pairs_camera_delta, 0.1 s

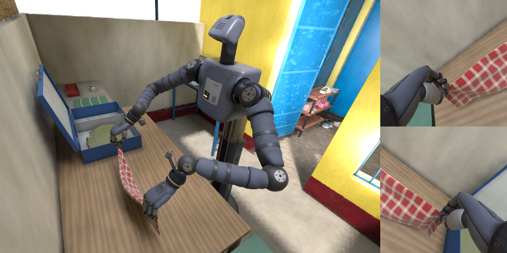R -382 100 996, -18 88 44, -81 12 -57, 0, tips 18 47 122, 16 60 126, 4 50 124, -13 49 122, -28 51 109. L -138 309 686, -18 88 45, 82 -12 57, 0, tips 18 -46 121, 24 -58 126, 4 -53 123, -13 -51 122, -27 -53 110. Base. Camera 806, 7 -85 -52

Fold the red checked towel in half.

R: position x=+5 y=-4 z=+2 rotation rx=+0.6 ry=+0.2 rz=-0.3 thumb thumb_x=+1 thumb_y=+23 thumb_z=-12 index index_x=+4 index_y=-23 index_z=-9 middle middle_x=+1 middle_y=-5 middle_z=-2 ring ring_x=+0 ring_y=+0 ring_z=+0 little little_x=+0 little_y=+0 little_z=+0 | L: position x=+5 y=-4 z=+2 thumb thumb_x=+1 thumb_y=-22 thumb_z=-12 index index_x=-4 index_y=+19 index_z=-8 middle middle_x=+0 middle_y=+4 middle_z=-3 ring ring_x=+0 ring_y=+0 ring_z=+0 little little_x=+0 little_y=+0 little_z=+0 | base forward=+0 left=+0 turn_left=+0.0
